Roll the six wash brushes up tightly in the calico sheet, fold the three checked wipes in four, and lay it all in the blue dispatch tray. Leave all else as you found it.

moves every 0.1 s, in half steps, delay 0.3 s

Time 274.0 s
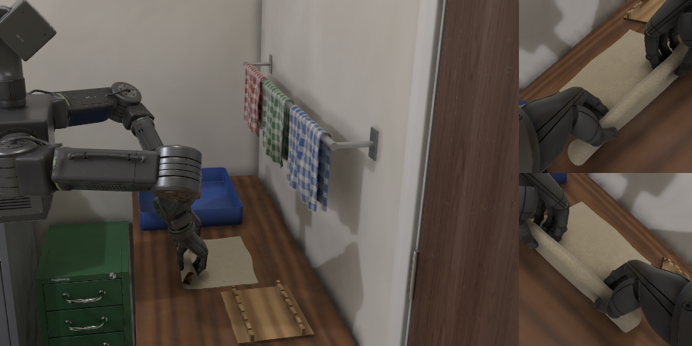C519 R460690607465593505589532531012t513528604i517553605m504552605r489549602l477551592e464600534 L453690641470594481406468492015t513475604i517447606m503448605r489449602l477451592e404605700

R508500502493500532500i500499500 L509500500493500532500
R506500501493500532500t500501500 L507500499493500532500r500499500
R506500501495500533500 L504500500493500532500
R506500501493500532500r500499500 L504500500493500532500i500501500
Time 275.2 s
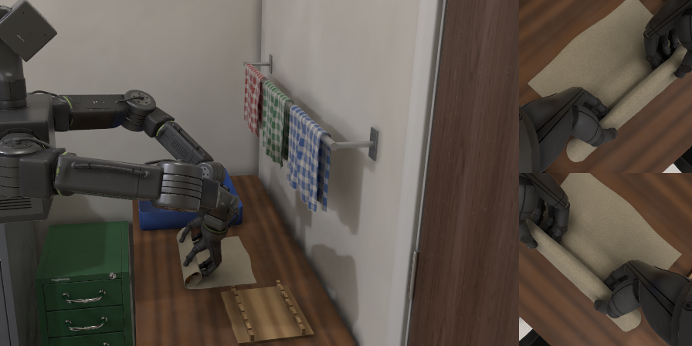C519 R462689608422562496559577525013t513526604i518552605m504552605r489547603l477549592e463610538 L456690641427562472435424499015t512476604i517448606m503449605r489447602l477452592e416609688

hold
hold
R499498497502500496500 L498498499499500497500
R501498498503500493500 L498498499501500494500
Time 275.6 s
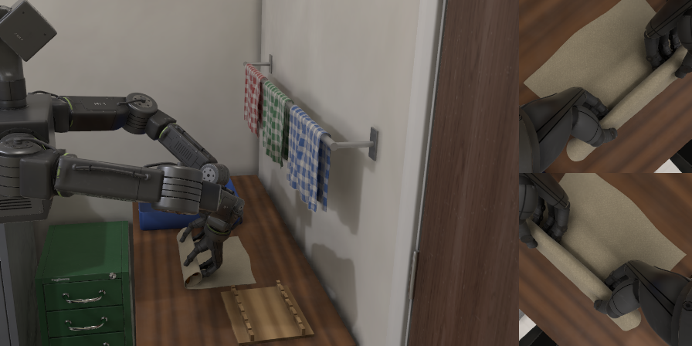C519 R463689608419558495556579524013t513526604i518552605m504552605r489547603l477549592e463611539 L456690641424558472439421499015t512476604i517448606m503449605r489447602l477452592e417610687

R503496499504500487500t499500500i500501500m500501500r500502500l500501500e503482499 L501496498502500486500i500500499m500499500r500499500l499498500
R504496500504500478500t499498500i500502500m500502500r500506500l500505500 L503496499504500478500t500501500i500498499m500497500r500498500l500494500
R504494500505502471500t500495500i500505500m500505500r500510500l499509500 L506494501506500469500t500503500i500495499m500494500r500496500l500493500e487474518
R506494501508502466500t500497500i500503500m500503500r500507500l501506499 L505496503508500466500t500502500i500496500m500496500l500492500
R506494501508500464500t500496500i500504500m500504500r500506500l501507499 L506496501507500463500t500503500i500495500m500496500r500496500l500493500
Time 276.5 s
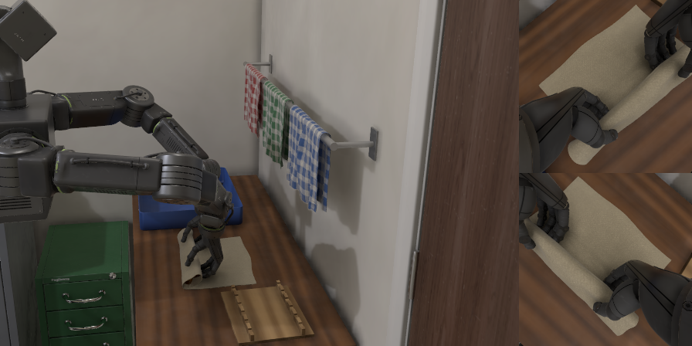C519 R465689608433574499571565527022t513522604i518557606m504556605r489557603l477557592e464604537 L458690642438574475424435496023t512478604i517442605m503443605r489443602l477442592e414605691

R508496502506500469500t500497500 L509498500506500469500t500503500i500497500m500497500r500497500l500497500
R510498503507500472500t500496500i500504500m500504500r500504500l500504500 L511498501505500471500t500503500i500497500m500497500r500497500l500497500e495490506
R511500501507500472500t500498500i500502500m500502500r500502500l500502500 L511500501505500471500t500503500m500497500r500497500l500497500
R511500501506500474500t500496500i500504500m500504500r500504499l500504500 L511498501506500474500t501504500i500497500m500497500r500497500l500496500
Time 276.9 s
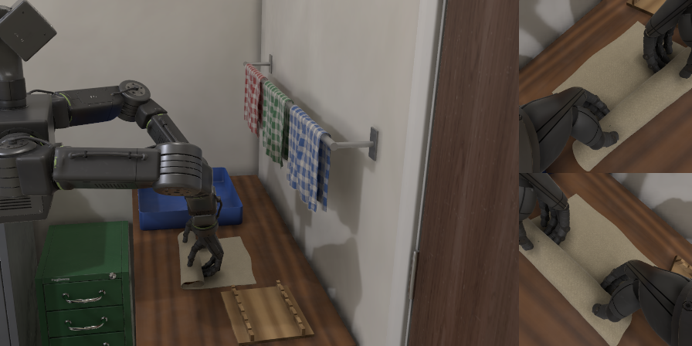C519 R467689608449586502583548530028t512519604i518560606m504560605r489560603l477562592e464599537 L460689642454586478413452494030t512482604i517439605m503439605r489439602l477438592e411602694

R511500501506500474500t500498500i500502500m500502500r500502499l500502500 L511500501506500474500
R513500502505500476500t500495500i500504500m500504500r500504500l500504500 L513500502505500476500t500504500i500497500m500497500r500497500l500497500
R513502502505500476500t500498500i500502500m500502500l500502500 L513500502505500476500
R514500502504500478500t500496500i500503500m500504500r501504500l500504500 L513500502504500478500t500503500i500497500m500497500r500497500l500497500
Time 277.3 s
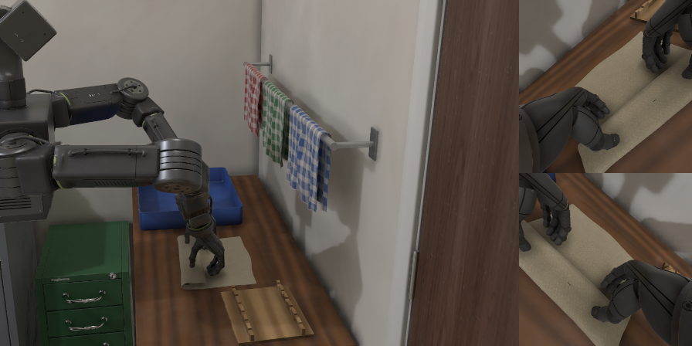C519 R469689609463593505589533531036t512516604i518564606m503563605r489564602l477566592e464598536 L463690643468593481406467493037t512485604i517436605m503435605r489435602l477434592e409601695

R514498502505500480500m500502500l500502500 L513500502503500479500
R514498502503500484500t500497500i500503500m500503500r500503500l500503500 L514500502503500484500t500503500i500497500m500497500r500497500l500498500
R514498502502500486500 L516498503502500486500
R515500501502500487500t501497500i500503500m500503500r500502500l500502500 L516498503504500487500t500503500i500497500m500497500r500497500l500498500
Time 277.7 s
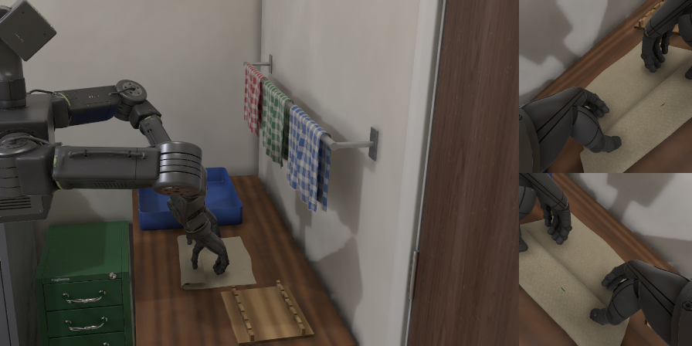C519 R472690610476597508593520532043t512512604i518567606m503567605r489568602l477570592e464600536 L466690643481597484402480492044t512489604i517433605m503432605r489432602l477430592e408603697

R515500501503500488500 L514498502503500488500
R511500501503500490500l500501500 L511498501503500490500
R506498501t500499500 L506500501
L503500499
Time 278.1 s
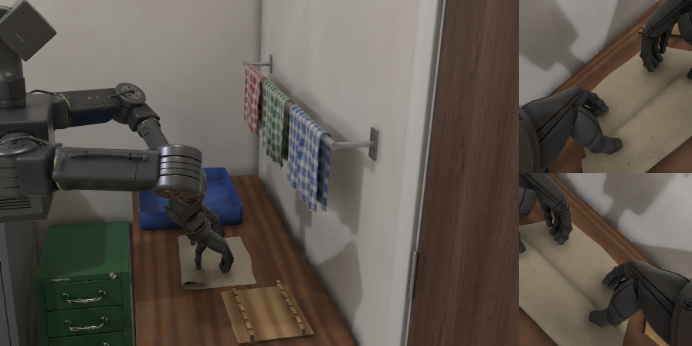C519 R475690610485598509594512532049t512509604i518570606m503570605r489571602l477573592e464601536 L469690644490598485401488492050t512492604i517430605m503429605r489429602l476427592e407605698

hold
hold
hold
R498498499501500498500 L498496499501500498500
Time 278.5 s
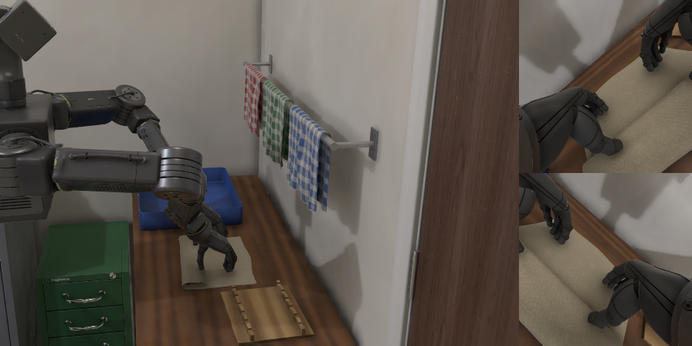C519 R477690611489599510594507532052t513507604i518571606m503572605r490572602l477574592e464602536 L470690644494599486401493492052t512493604i517428605m503428605r489428602l476426592e406607698

R496496498
R495492497502500496500 L496492498500500496500
R493488497501500494500 L496488498501500494500
R490484497502500492500 L494486499502500492500
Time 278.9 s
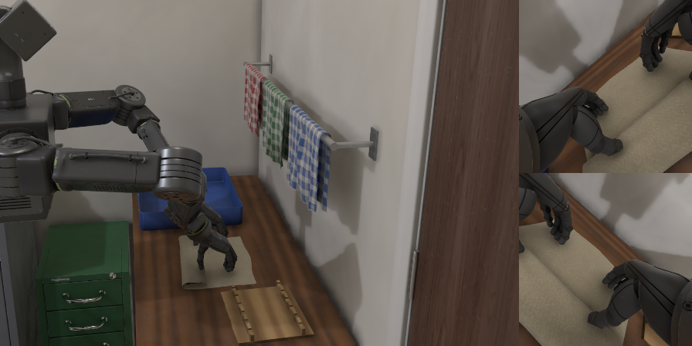C519 R477690611489599510594507532052t513507604i518571606m503572605r490572602l477574592e464602536 L470690644494599486401493492052t512493604i517428605m503428605r489428602l476426592e406607698

R486484498502500492500 L490484497502500492500
R480486495502500492500 L484488497502500492500
R477490493502500492500 L480490495502500492500e490502506
R472494493502500492500 L474494494502500492500e490502506
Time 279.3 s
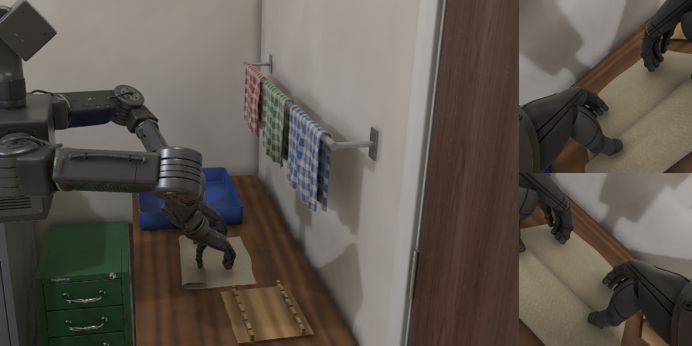C519 R476688610492599511595504532052t513507604i518571606m503572605r490572602l477574592e464602535 L470688644498599487400496492052t512493604i517428605m503428605r489428602l476426592e405607699

R470496492501500494500 L472496493e490502506
R472500493501500494500 L472500493503500495500
R474502494 L475500492
R478506494 L478504494502500496500
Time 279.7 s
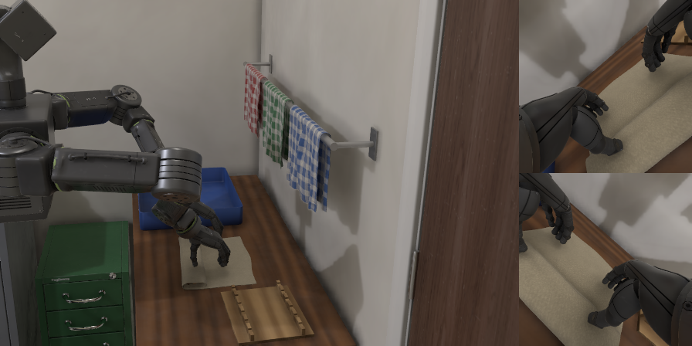C519 R473686610497599512595499532052t513507604i518571606m503572605r490572602l477574592e464602534 L467687644502599488400501492052t512493604i517428605m503428605r489428602l476426592e403607700

R484508497501500498500 L485508495
R490510497e500506504 L488510497
R494512499e499508511 L493512497
R496512498 L496512498
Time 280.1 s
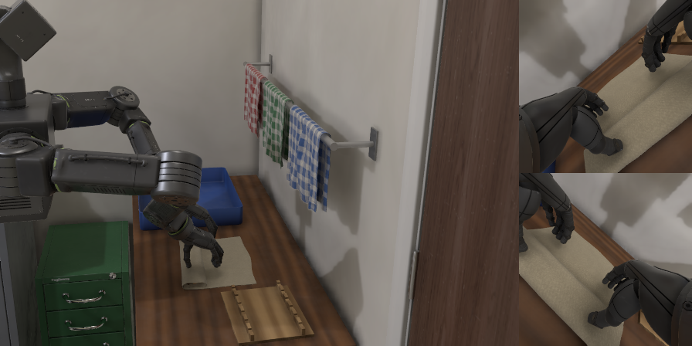C519 R469687609499599512595497532052t513507604i518571606m503572605r490572602l477574592e464603534 L463687643504599489400503492052t512493604i517428605m503428605r489428602l476426592e401608701

R498510499 L500512500
R504506500 L504508500
R509506500 L508504502
R513504502 L513504502
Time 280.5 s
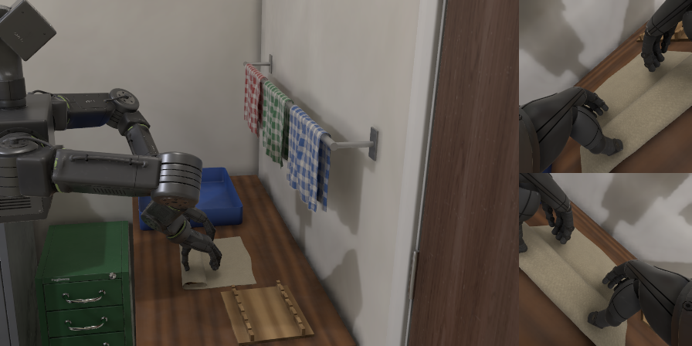C519 R468689609500599512595496532052t513507604i518571606m503572605r490572602l477574592e464604535 L463689643504599489400504492052t512493604i517428605m503428605r489428602l476426592e401610701

R515502501t500501500 L516502503
R517500502 L517500502t500499500
R517500502 L516498503
R516500503 L517498502t500498501
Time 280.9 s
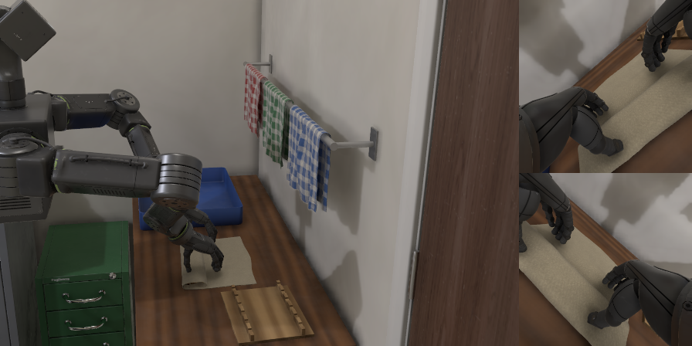C519 R469690609499599512595497532053t513506604i518571606m503572605r490572602l477574592e464605535 L464690643504599489400503492053t513494604i517428605m503428605r489428602l476426592e401611701

R516498503 L517498502
R516498503t499502500 L517498502
R519500502 L516500503
R517500502 L516500503
